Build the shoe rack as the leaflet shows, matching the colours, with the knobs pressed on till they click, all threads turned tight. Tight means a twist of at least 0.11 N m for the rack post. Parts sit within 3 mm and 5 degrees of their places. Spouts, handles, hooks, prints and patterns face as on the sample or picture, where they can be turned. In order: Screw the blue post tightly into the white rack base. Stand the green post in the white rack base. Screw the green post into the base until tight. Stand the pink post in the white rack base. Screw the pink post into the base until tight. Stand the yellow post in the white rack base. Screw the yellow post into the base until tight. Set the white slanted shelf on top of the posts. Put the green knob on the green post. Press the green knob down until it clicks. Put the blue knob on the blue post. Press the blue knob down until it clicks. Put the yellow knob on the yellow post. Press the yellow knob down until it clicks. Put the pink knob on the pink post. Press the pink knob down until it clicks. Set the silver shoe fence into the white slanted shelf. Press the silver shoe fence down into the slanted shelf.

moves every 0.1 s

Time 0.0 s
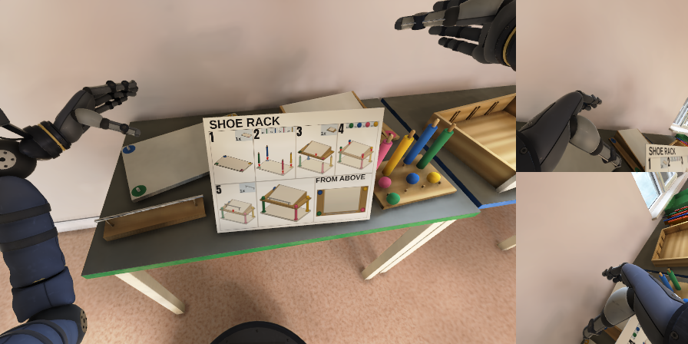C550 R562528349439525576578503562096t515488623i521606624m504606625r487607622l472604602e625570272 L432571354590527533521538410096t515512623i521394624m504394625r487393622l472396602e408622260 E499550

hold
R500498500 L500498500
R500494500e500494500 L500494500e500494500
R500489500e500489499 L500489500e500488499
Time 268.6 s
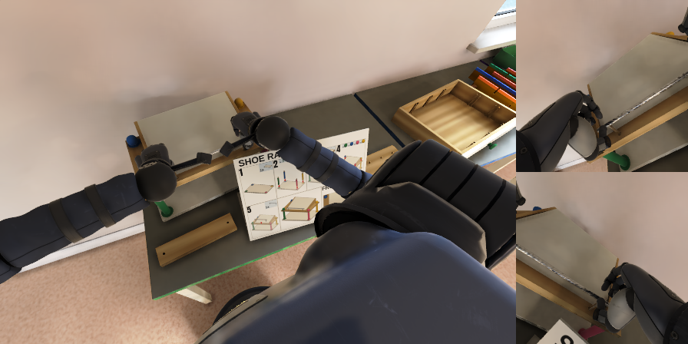C557 R486630365488597523455474585006t517532606i518562608m506543574r490540566l479540559e573617302 L437630339488597523546526415006t517468607i518438608m507457574r490460566l479461559e394575253 E460556

Rt501505500i501495500 Lt500495500
Ri501495500 Li500505500
Rt500502500i501494500 Li500505500
Li500505500
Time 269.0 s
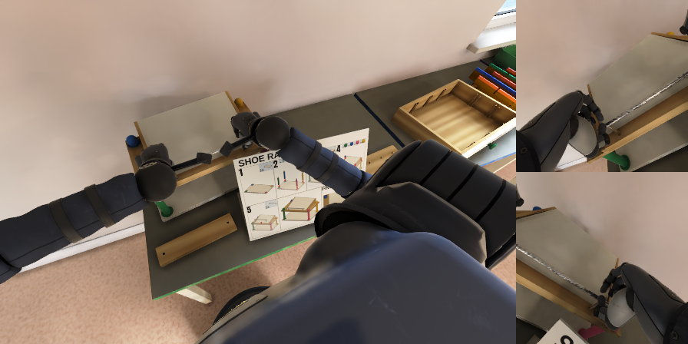C557 R486630365488597523455474585000t518537606i519556608m506543574r490540566l479540560e573617302 L437630339488597523546526415000t517463607i518443608m507457574r490460566l479461559e394575253 E460556

Rt500501500i501495499 Lt500499500i500505500
Rt500502500i500497499 Lt500498500i500504500
Rt500503500 Lt500496500i500503500
Rt500504500 Lt500495500
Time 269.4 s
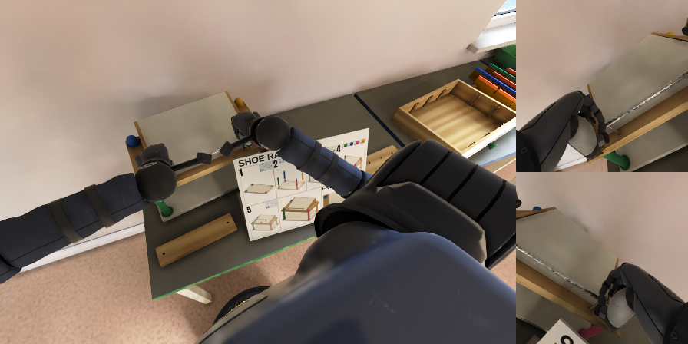C557 R486630365488597523455474585000t518538607i519552608m507543574r490540566l479540560e573617302 L437631339488597523546526415000t517461607i519448608m507457574r490460566l479461559e394575253 E460556

R500503500t500504500i500499500 L500503500t500500499i500501499
R500507500t500502499i500498499 L500507500t501498498i501504498m500499499r500500499l500499499
R500509499i500497499m500500498r500500498l500500498 L500509500m500500497r500500497l500499498
R500511500t501509494i502489493m500500497r500500497 L500510500t501494497i501507496l501500498
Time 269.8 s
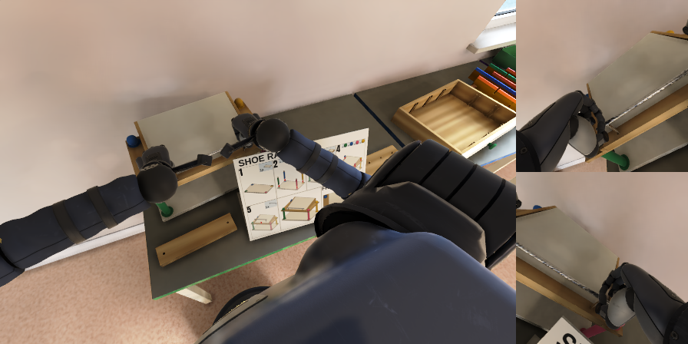C557 R486632365488597523455474585000t517541606i519552608m507543574r490540566l479540559e573618301 L437632339488597523546526415000t517460606i519448608m507456572r490460565l479461558e395576253 E460556

R499511500t501506497i502492496m500500497r500500497l501500497 L500511500t501496499i501505497l500500498
R500511500t502508496i502491495m500500497r500500497 L500511500l500500499
R500511500t501506497i500494496m500500497r500500497l500500498 L500511500
R500511500t501507497i499493496r500501498l500500498 L500511499
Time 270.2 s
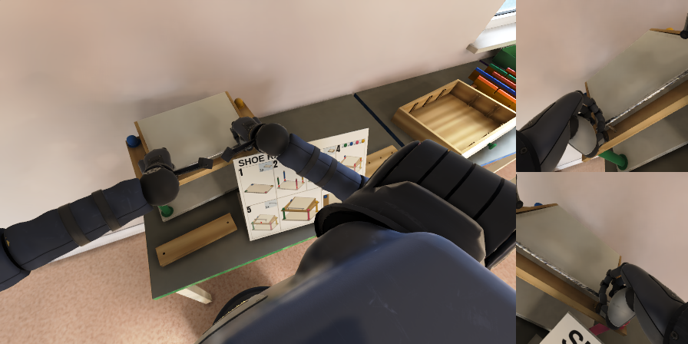C557 R486635365487596524455473585000t517541605i521551607m507543570r490540562l479540556e573618300 L437635339488596524546527415000t518459605i520448607m507457571r490460563l479461557e395578253 E460556

R500511501t502507497m500501499 L500512500
Rt502507497i500492496
Rt502508497i501491496 L500511501
Rt503509496i502490495
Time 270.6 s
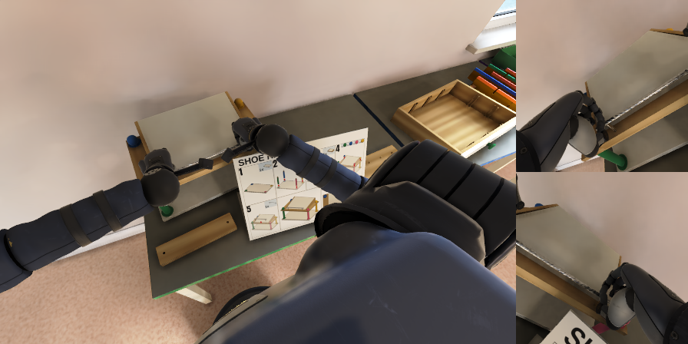C556 R486635365487596524455473585000t516541604i519551606m507544568r490541561l479540555e573618300 L437635340488596524546527415000t518458604i520447607m507457571r490460563l479461557e395578254 E460556

Rl500501500 L500510501
R500504502t503510496i502489495m500500499r500501499 L500504501e499497501
R500498502t503510495i502489494 L500498501e498493502
R500497503t503511494i502488493 L500497501
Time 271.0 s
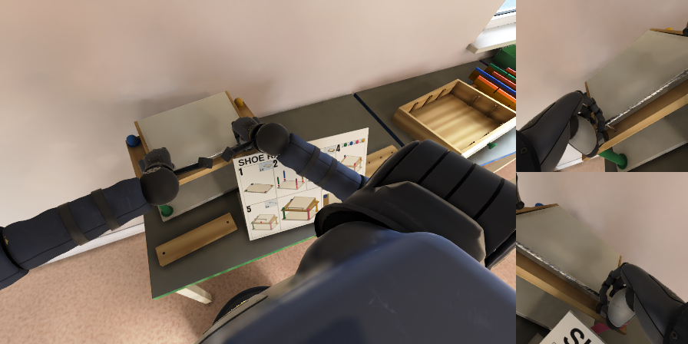C557 R486634365488597523455474585000t516541605i520550607m507544568r490541560l479541555e573618300 L437634339488597523546526415000t518459605i520448608m507457571r490460563l479461557e395576253 E460556

Rt502508496i501492495m500500497r499500497l500501498
Rt501502499i500497498
Rt501500500i500500499m500500497r500501497l500501498 Lt501496498i501505497m500499500
Rm500500499r500501500l500500499 Lt501495497i501506496m500499499
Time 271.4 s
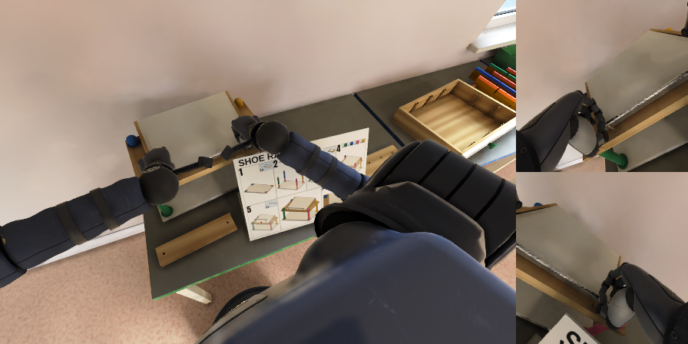C557 R486634365488597523455474585000t517540605i520551608m507544565r490542558l478542553e573618301 L437634339488597523546526415000t518459606i520449608m507457571r490460563l479461557e395576253 E460556

Rt501500500m500500502r500500501l501499501 Li501507496
Rr500500502 Lt501494497r500499499l500500499
R500501500m500500503l501499502 L500500501t501493497i499507496
Rr500500501 Lt500498499i497502499m500500497r500500497l501499498
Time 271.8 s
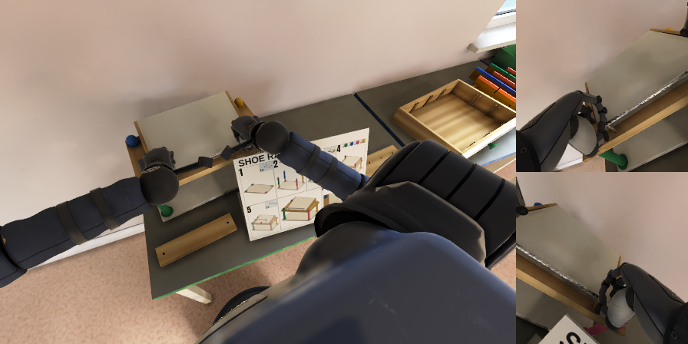C557 R486634365488597523455474585000t517540605i520551607m507544567r490542559l479541554e573618300 L437634339488597523546526415000t518459606i524450607m507456570r490459562l478461556e395576253 E460556

Rr500500501 Lt500499499i496500499r499500497l501499498
Lt500500499r499499498
hold
R500494500t500499501i500501501m500500501r500500501l500500501 L500495500t500501501i500499500m500500501r500500501
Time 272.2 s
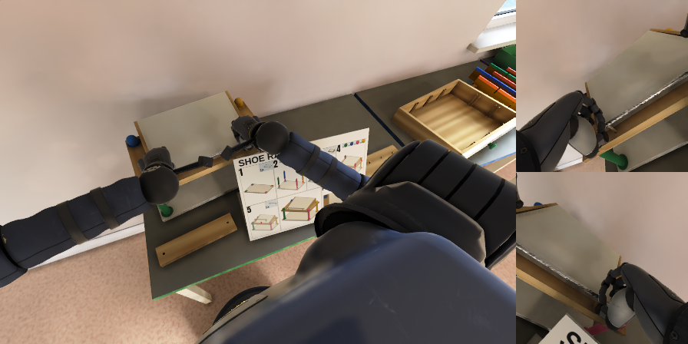C557 R486634365488597523455474585000t517540605i520551607m507544568r490542560l479540555e573618300 L437634339488597523546526415000t517460606i520449608m507456567r490458559l479460554e395576253 E460556

R500483500t498487506i498513504m500499503r500500502l500500502 L500485499t498512506i498487504m500500503r500500502l500500502
R505472500t497478506i497526506m500500505r500500503l500499504 L501474497t498521506i497474505m499500506r500499504l501502503
R513465501t497475505i496528504m500500505l500499504 L505467494t497526505i496472504m499500506r500500504l501502503
R520462502t499484501i497518501r500500502e515483516 L507462491t499517501r500500502l500501503e495480502
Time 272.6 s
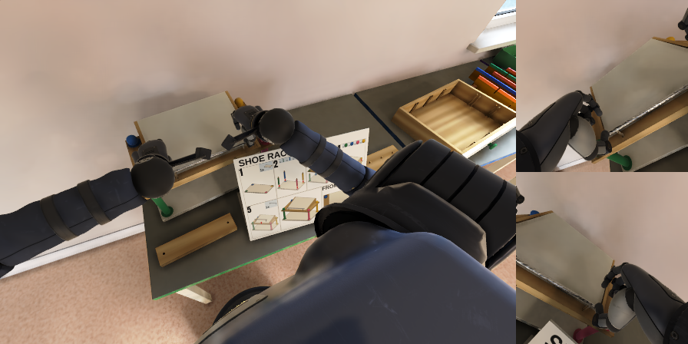C557 R489623365488597523455474585025t515520612i517575613m507544572r490542563l479539558e574615304 L438624338488597523546526415024t515480612i517425613m506456573r490458563l479461557e394572253 E460556

R523462503t500491500r500500502 L509461490t500509500r500500502e495478503
R524463503 L509461490i499499500r500500501e497480503
R524464503t501499500r500499501 L509462490r500501501l500500501e498481503
R521468502r500499501 L507467491r500501501e499483503
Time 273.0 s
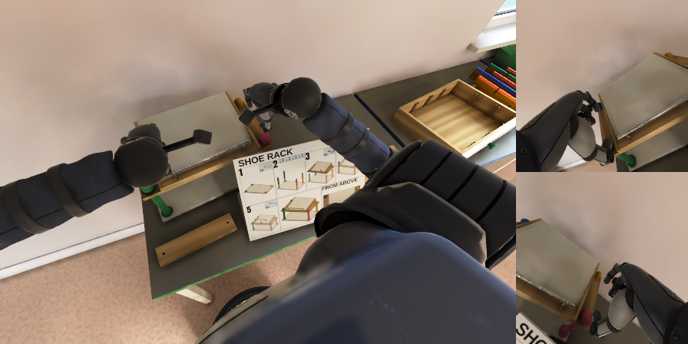C557 R499607366488597523455474585037t515511612i515582613m507544574r490541565l478539559e582607310 L442606333488597523546526415037t515488612i515418613m506456574r490459565l478461559e392563254 E460556

R516475501 L506476493e499488502
R510484501 L504485496
hold
L500499500
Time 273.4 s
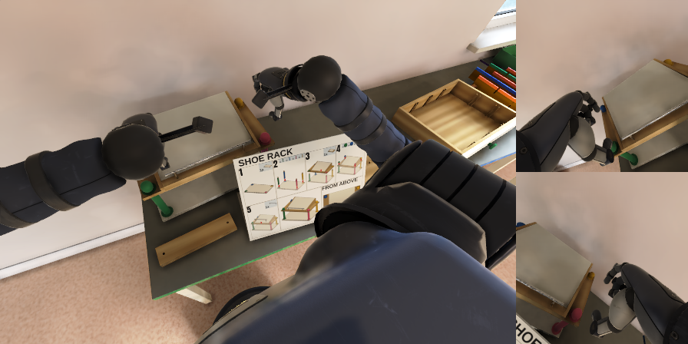C557 R504599367488597523455474585036t515512612i515582613m507544574r490541566l478539559e584604312 L443599331488597523545526415037t515489612i515419613m506456574r490459566l478461559e392559255 E460556

hold
hold
hold
hold
R501499499 L500500499
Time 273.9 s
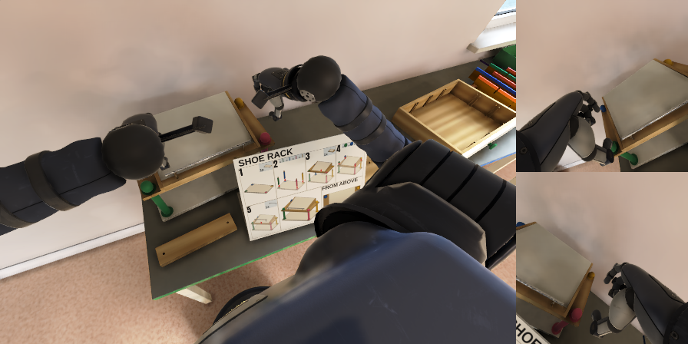C557 R504599367488597523455474585036t515512612i515582613m507544574r490541566l478539559e584604312 L443599331488597523545526415037t515489612i515419613m506456574r490459566l478461559e392559255 E460556

hold
hold
hold
hold
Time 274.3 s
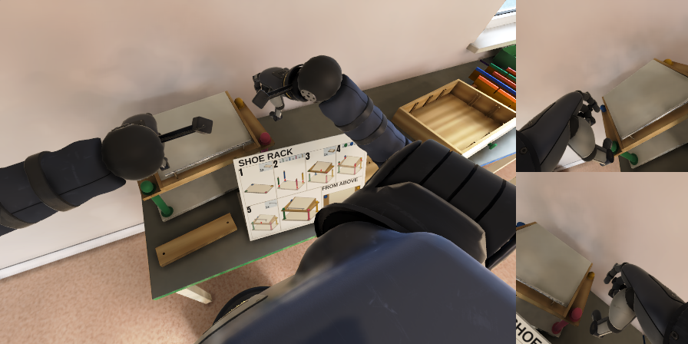C557 R504599366488597523455474585036t515512612i515582613m507544574r490541566l478539559e584604312 L443599331488597523545526415037t515489612i515419613m506456574r490459566l478461559e392559255 E460556

hold
hold
hold
hold
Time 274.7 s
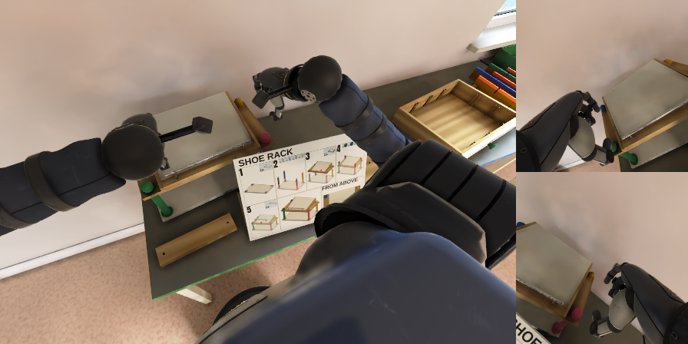C557 R504599366488597523455474585036t515512612i515582613m507544574r490541566l478539559e584604312 L443599331488597523546526415037t515489612i515419613m506456574r490459566l478461559e392559255 E460556

done
